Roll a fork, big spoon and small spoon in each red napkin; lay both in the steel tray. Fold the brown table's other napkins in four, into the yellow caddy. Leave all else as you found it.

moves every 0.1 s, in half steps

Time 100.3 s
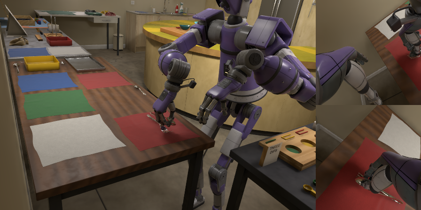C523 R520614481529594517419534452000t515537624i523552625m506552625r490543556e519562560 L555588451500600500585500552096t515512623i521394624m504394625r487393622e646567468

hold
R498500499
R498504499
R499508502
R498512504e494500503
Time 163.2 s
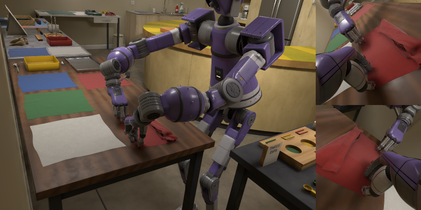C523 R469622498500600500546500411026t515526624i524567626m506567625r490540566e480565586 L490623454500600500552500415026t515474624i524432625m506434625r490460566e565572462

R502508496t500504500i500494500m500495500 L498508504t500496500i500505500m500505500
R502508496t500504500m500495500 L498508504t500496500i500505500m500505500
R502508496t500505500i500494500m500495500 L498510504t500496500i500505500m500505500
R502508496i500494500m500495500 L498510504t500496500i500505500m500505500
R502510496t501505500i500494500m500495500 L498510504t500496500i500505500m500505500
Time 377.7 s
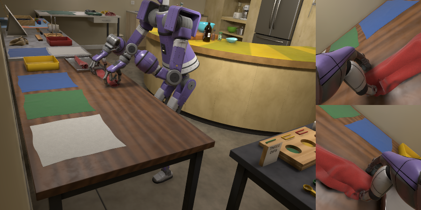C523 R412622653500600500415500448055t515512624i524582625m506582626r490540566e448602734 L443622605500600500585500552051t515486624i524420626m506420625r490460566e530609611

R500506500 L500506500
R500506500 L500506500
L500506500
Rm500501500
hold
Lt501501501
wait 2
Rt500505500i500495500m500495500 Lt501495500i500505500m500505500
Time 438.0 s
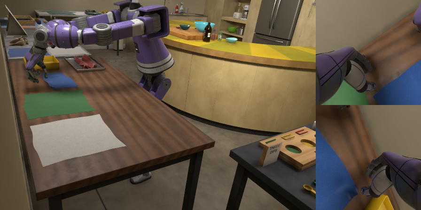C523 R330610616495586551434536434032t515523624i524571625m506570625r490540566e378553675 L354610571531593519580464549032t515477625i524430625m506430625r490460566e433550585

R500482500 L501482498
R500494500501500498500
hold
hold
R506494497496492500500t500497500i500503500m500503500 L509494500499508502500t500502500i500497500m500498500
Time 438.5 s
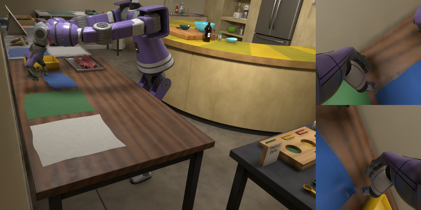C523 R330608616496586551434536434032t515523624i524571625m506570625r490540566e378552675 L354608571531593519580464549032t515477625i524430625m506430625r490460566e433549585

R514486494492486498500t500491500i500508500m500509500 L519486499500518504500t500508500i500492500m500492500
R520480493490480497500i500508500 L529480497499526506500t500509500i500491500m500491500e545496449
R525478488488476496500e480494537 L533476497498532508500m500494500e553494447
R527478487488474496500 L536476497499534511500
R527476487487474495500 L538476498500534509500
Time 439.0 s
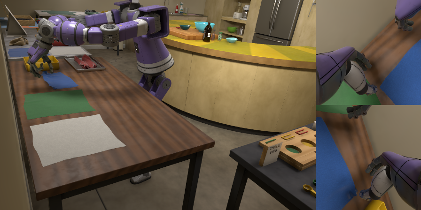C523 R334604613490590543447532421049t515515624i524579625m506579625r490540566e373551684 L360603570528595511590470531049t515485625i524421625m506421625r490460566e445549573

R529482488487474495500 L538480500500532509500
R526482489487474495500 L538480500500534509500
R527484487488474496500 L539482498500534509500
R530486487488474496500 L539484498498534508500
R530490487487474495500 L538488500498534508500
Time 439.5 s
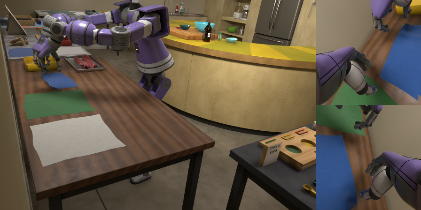C523 R343599609483595527472522407050t515515624i524579625m506579625r490540566e371553691 L372598570521598500598479498050t515486625i524421625m506421625r490460566e459549564

R527490487488474493500 L538490502501534507500
R527492487490474493500 L540494501503534506500
R528494486494472490500 L540494501503534506500
R531496485494472490500 L542496502504534505500e542498486
R531496485494472490500 L541496504506532506500
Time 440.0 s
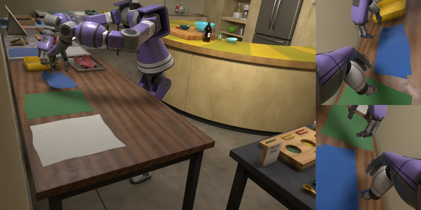C523 R351597605485598515498515401050t515515624i524579625m506579625r490540566e371555693 L382596570513599496593486467050t515486625i524421625m506421625r490460566e471550559

R531494485494472490500 L542494502506534506500
R531494485494472490500 L544496503504534505500
R531496485494472490500 L541496504504534505500
R531498485495470488500 L543496505504536505500
R532498483497472489500 L545498506504534505500
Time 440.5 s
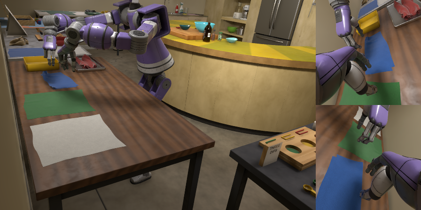C523 R359595600492599506526508404050t515515624i524579625m506579625r490540566e372557690 L393594571506600497578493438050t515486625i524421625m506421625r490460566e480551557

R532498483496472491500 L545498506504534505500
R534498484494472490500 L545498506504534505500
R534498484494472490500 L544500508506532506500
R525500488495478493500 L533500506504526505500
R514500491497488496500 L521500502502516501500
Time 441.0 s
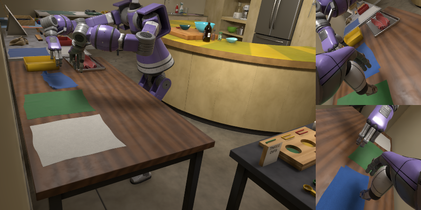C523 R368595596499600500550501413050t515515624i524579625m506579625r490540566e375558684 L404594573500600499557500418050t515486625i524421625m506421625r490460566e488552557

R506500497499494497500 L510500503501508498500
hold
R500500500 L500500500500500500500
hold
hold
B501497500
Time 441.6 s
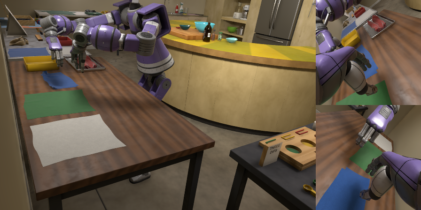C523 R369595595500600500552500415050t515515624i524579625m506579625r490540566e375558683 L406594574500600500554500416050t515486625i524421625m506421625r490460566e488552557

B502490501
B505483503
B507477504
B508471504
B509468504
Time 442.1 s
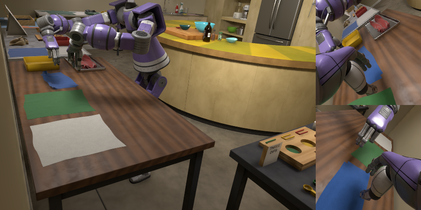C523 R361595602500600500553500415050t515515624i524579625m506579625r490540566e368558689 L398594581500600500555500416050t515486625i524421625m506421625r490460566e482552564

B510466505
B509466505
B509468505
B508472504
L501500498 B507477503
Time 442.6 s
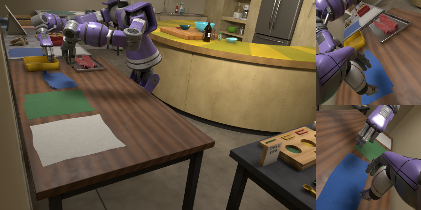C523 R350595612500600500554500416050t515515624i524579625m506579625r490540566e354558699 L388594591500600500556499417050t515486625i524421625m506421625r490460566e471552576

B505482502
B503488502
hold
hold
hold
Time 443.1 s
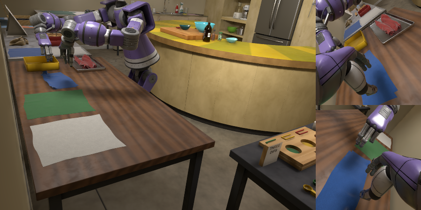C523 R347595614500600500555500416050t515515624i524579625m506579625r490540566e350558703 L385594594500600500557500418050t515486625i524421625m506421625r490460566e467552580

hold
hold
hold
hold
hold
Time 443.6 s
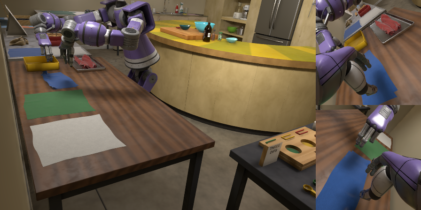C523 R347595614500600500555500416050t515515624i524579625m506579625r490540566e350558703 L384594594500600500557500418050t515486625i524421625m506421625r490460566e467552580

R501506494 L494506508
R502512488500498500500 L488514518500498500500
R505518482500496500500 L481522526
R506522476500494500500 L476526532500498500500
R506526476 L476528532500496500500
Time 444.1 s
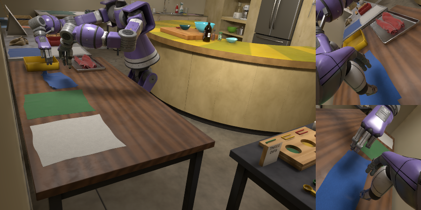C523 R348599610501600500557500418050t515515624i524579625m506579625r490540566e353558698 L380599600501600500558499418050t515486625i524421625m506421625r490460566e464555581

R508526477500496500500 L476528532
R507528479499496502500 L477530531499496502500
R507528479499496502500 L478530529
R507530479500496500500 L478530529502498501500
R507532479500496500500 L476530528502498501500
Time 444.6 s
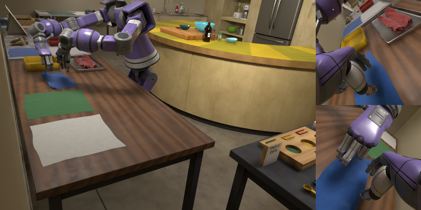C523 R350607604501600500560500420050t515515624i524579625m506579625r490540566e359559690 L374607608500600500560500420050t515486625i524421625m506421625r490460566e459559582

R510532478500496500500e523490469 L475534530500496500500
R510534478e524486468 L475536530
R506536485499498502500e524490472 L482536520499498502500
R504538493e522500476 L490538510
R501532498e518502483 L495532504500498500500
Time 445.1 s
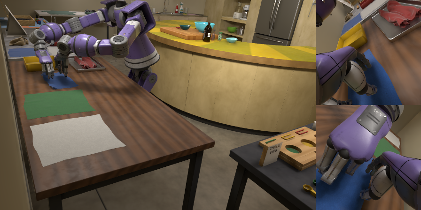C523 R352617600500600500562500422050t515515624i524579625m506579625r490540566e365557682 L369617614500600500562500421050t515486625i524421625m506421625r490460566e454564585

R501526498e514502487 L499526502
R498512499 L500512500
hold
hold
R500500500
hold
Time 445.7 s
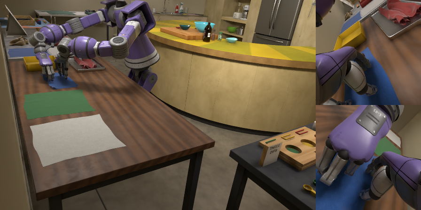C523 R352619600500600500562500421050t515515624i524579625m506579625r490540566e367557681 L369619614500600500562500422050t515486625i524421625m506421625r490460566e454565586

R501506503 L499504502
R502510505 L500510504
R502510505 L500512504
R501508503 L501508503
hold
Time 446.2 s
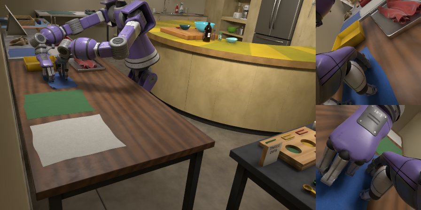C523 R352621601500600500562500421050t515515624i524579625m506579625r490540566e366559682 L369621614500600500562500422050t515486625i524421625m506421625r490460566e454566586

L500502500
hold
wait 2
R500504500 L500502500
R500506500 L500506500
R500508500 L500508500
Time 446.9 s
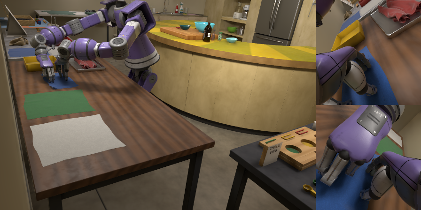C523 R352622601500600500562500422050t515515624i524579625m506579625r490540566e367559682 L369622614500600500562500422050t515486625i524421625m506421625r490460566e454567586

R500508500 L500508500
R500508500 L500510500
R500510500 L500512500
Lt500499500m500499500
L501510498
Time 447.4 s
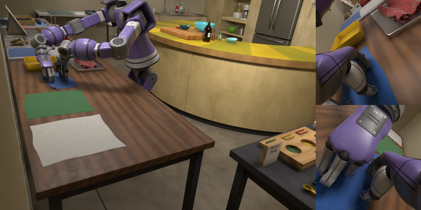C523 R352622601500600500562500421050t514514624i523579625m506579625r490540566e368559680 L369623615500600500562500422050t515487624i524421625m506421625r490460566e454567586

R499508502t501501500m500501501
L501508498
Lt500498500
Ri501501501 Lm500499501
Rm500502501
hold
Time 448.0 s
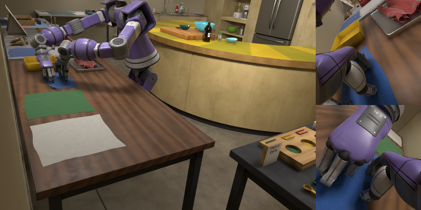C523 R352622601500600499562500421050t515514624i524579626m506579625r490540566e368559681 L369622615500600500562500422050t515486624i524421625m506421625r490460566e454567586

Rt501504500i500497500m500498500 Lt500496500i500502501m500502501
Rt500505500i500494500m500495500 Lt500494500i500505500m500505500
Rt500505500m500495500 Li500505500m500505500
R499508502t500505500i500494500m500495500 Lt500495500i500506500m500506500
Ri500494500m500495500 Li500505500m500505500
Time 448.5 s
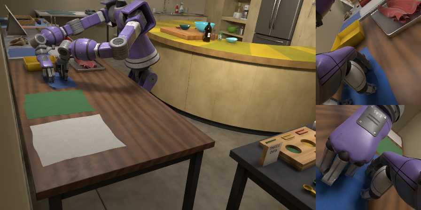C523 R352622601500600499562499421040t515518624i524574626m506573625r490540566e368559681 L369622615500600500562500422040t515482625i524426626m506427626r490460566e454567586

Rt500504500i500494500m500495500 Lt500495500i500505500m500505500
Rt500504500i500493500m500495500 Lt500495500i500506500m500506500
Rt500504500i500493499m500495500 Lt500495500i500506500m500505500
Rt500505500i500493499m500495500 Lt500494500i500506500m500506500
Rt500505500i500493500m500495500 Lt500494500i500506500m500506500
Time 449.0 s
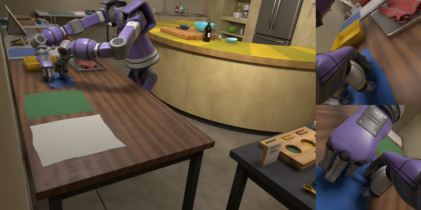C523 R352622601500600500562500421028t515522624i524564625m506565625r490540566e368559681 L369622615500600500562500422027t515477625i524434626m506435626r490460566e454567586

Rt500505500m500495500 Lt500494500i500506500m500506500
Rt500505500i500495500m500495500 Lt500493500i500506500m500506500
Rt500506500i500494500m500495500 Lt501493500i500506500m500506500
Rt500506500i500494500m500495500 Lt501493500i500506500m500506500
Rt500506500i500494500m500495500 Lt501492499i500506499m500506499
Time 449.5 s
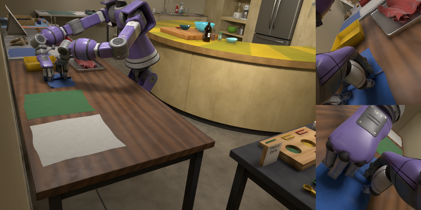C523 R352622601500600499562500421014t515529625i524557626m506557625r490540566e368559681 L369622614500600500562500422012t515470625i524442626m506444626r490460566e454567586

Rt500506500i499493500m500495500 Lt500492499i500507499m500506499
Rt500507500i499492499m500495500 Lt500497499i499506500m500506500
Rt500507500i499491498m500495500 Li499505500
Rm500494500 Li499506499m500501499
Rt500503499i499496499m500493499 Lt501493498i500502499m500503498
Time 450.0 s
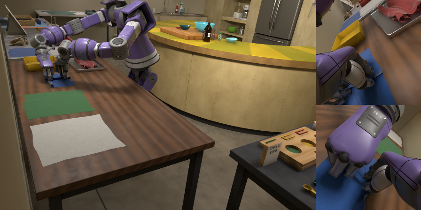C523 R352622601500600500562500421003t515532626i524549625m506551626r490540566e368559681 L368622615500600500562500422006t514469625i524449626m507448626r490460566e454567586

Rt501509497i499496498m500497498 Lt502488497i499503498m499504497r500500498
R496508503t501515496i498494498m499496497r500500498 L503508499t502484496i498505498m499507497r500500497
Rt501519495i498492497m499495496r500500497
Rm499494497r500500497 L503510499r500500497
R499508502r500500497 L503510499i499504498r500500497
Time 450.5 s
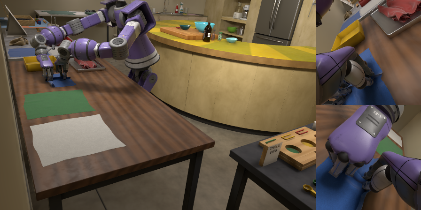C523 R352622601500600500562500421000t516535625i525549625m506550625r490540563e368559681 L368622615500600500562500422001t512466624i523451625m506449625r490460562e454567586

Rr500500497 Lm499507497
Rr500500497 Lr500500497
Rr500500497 Lt504486496
R497510501r500501497 Lr500499497
hold
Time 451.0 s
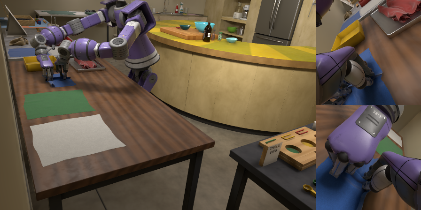C523 R352622601500600500562500421000t516535625i525549625m506550625r490541558e368559681 L368622615500600500562500422000t512466624i523452625m506449626r490459558e454567586

Rr500501498 Lr500499498
R499508502r500501498 Lr500499499
Lr500499499
Rr500501499 Lr500499499
hold
hold
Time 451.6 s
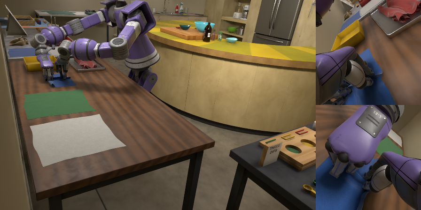C523 R352622601500600500562500421000t516535625i525548625m506550625r490543556e368559681 L368622615500600500562500422000t512466624i523452625m506449625r490457556e454567586

R497510501
hold
hold
R497508501
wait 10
R498506504 L503508499
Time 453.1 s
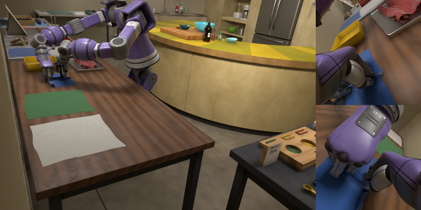C523 R352622601500600500562500421000t516535625i525549625m506550625r490543556e368559680 L368622615500600500562500422000t512466624i523452625m506449625r490457556e454567586

R498504504 L503504499501502498500
R498500504 L503498499
R501494503 L503494499
R501488503 L503488499
R499484502500498500500 L502484501
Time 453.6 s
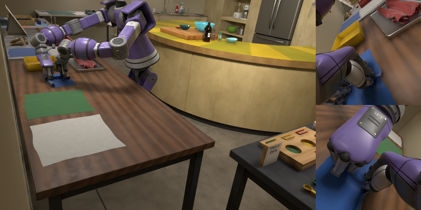C523 R352621602500600500562500421000t516535625i525549625m506550625r490543556e365559684 L369621614500600500562500421000t512465624i523452625m506449626r490457556e454566586

R499480502e487486507 L502480501
R502478501e484486509 L504480502
R502478501e485488510 L502478501
R502478501e489486508 L502478501
R500482500 L502482501
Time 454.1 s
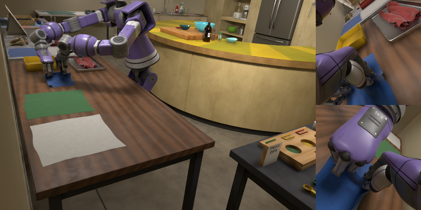C523 R353615602500600500563500422000t516535625i525549625m506550625r490543556e361556686 L369615615500600500562500421000t512465624i523452625m506450626r490457556e454564585

R500486500 L502486501
R500492500
L500498500
hold
hold
hold
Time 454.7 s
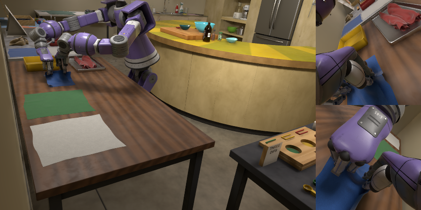C523 R353613602500600500562500422000t516535625i525549625m506550625r490543556e361555686 L369613615500600500562500421000t512465624i523452625m506450626r490457556e454563585

R500494500 L500490500
R499484502500502500500 L500480500
R499474502 L500470500
R501470503500502500500 L497466501
R499468502 L497462501500502500500
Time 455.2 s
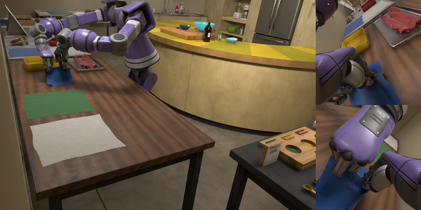C523 R353607602500600500561500421000t516535625i525548625m506550625r490543556e358553688 L369606615500600500561500421000t512465624i523452625m506450626r490457556e454561584

R499466502500502500500 L497460501
R498466504e486476509 L497462501500502500500
R498466504500504500500 L497462501500504500500
R496462503500504500500 L498462499500504500500
R495462502501504498500 L496462498500504500500
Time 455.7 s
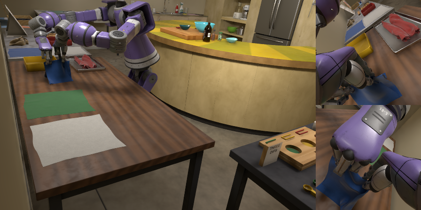C523 R352597603500600500559500419000t516535625i525548625m506550625r490543556e355547691 L368596615500600500559500419000t512465624i523452625m506450626r490457556e452557583

R495462502501504498500 L496462498
R495464502500504500500 L496464498500504500500
R496470500 L498472499e495482497
R497480501 L500480500
hold
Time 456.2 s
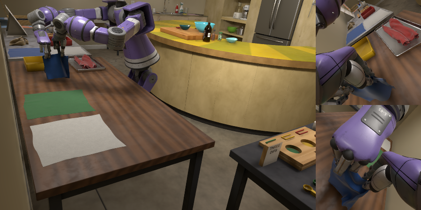C523 R351589603500600500557500418000t516535625i525548625m506550625r490543556e354543692 L368588614500600500557500418000t512465624i523452625m506450626r490457556e450553583

hold
R500500500 L500500500
hold
hold
hold
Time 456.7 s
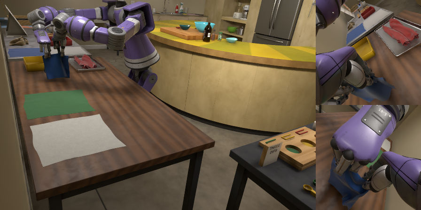C523 R351589603500600500557500418000t516535625i525548625m506550625r490543556e354543692 L368588614500600500557500418000t512465624i523452625m506450626r490457556e450553583

hold
hold
hold
hold
hold
hold
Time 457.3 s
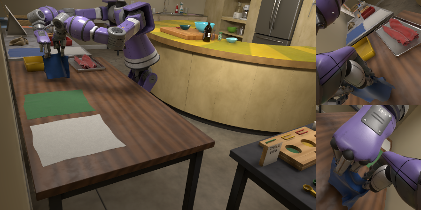C523 R351589603500600500557500418000t516535625i525548625m506550625r490543556e354543692 L368588614500600500557500418000t512465624i523452625m506450626r490457556e450553583

hold
hold
hold
hold
hold
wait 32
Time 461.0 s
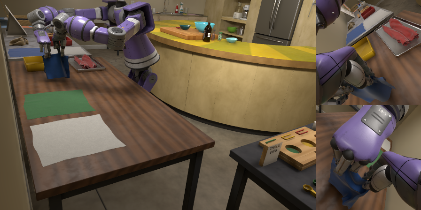C523 R351589603500600500557500418000t516535625i525548625m506550625r490543556e354543692 L368588614500600500557500418000t512465624i523452625m506450626r490457556e450553583

hold
hold
hold
hold
hold
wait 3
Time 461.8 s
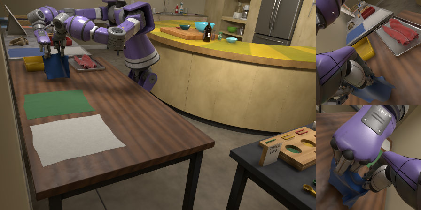C523 R351589603500600500557500418000t516535625i525548625m506550625r490543556e354543692 L368588614500600500557500418000t512465624i523452625m506450626r490457556e450553583

hold
hold
hold
hold
hold
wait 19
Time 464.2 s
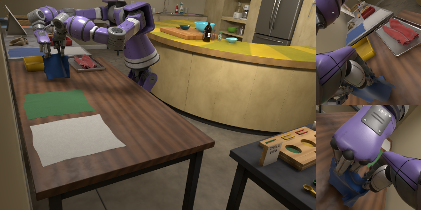C523 R351589603500600500557500418000t516535625i525548625m506550625r490543556e354543692 L368588614500600500557500418000t512465624i523452625m506450626r490457556e450553583

hold
hold
hold
hold
hold
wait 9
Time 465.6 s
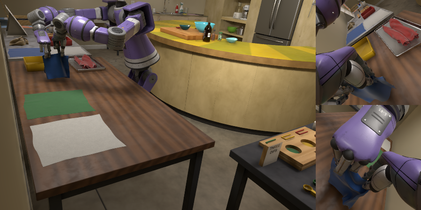C523 R351589603500600500557500418000t516535625i525548625m506550625r490543556e354543692 L368588614500600500557500418000t512465624i523452625m506450626r490457556e450553583

hold
hold
hold
R490488510500502500500 L493488510500502500500
R481474524500504500500 L482476520500504500500
R471464537499504502500 L473464533500504500500
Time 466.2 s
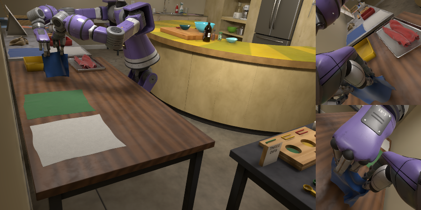C523 R349586605500600500556500417000t516535625i525548625m506550625r490543556e352542694 L366585616500600500556500417000t512465624i523452625m506450626r490457556e447552583

R466462543499504502500 L469460540499504502500
R462464545499504502500 L466464543499504502500
R464472546500504500500e476482544 L465472545499504502500
R460480549500504500500 L461480547499504502500
R459488551 L461486547
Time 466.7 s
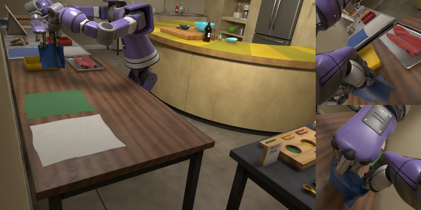C523 R339578618498600499553500415000t516535625i525548625m506550625r490543556e345538707 L356577628499600499553500415000t512465624i523452625m506450626r490457556e435549588

R459492551499500502500 L460492549499500502500
R458494552 L458494552e456488526
R455494553499500502500 L457494554499500502500e455486528
R455496553 L457494554498500504500
R457498554499500502500 L457498554
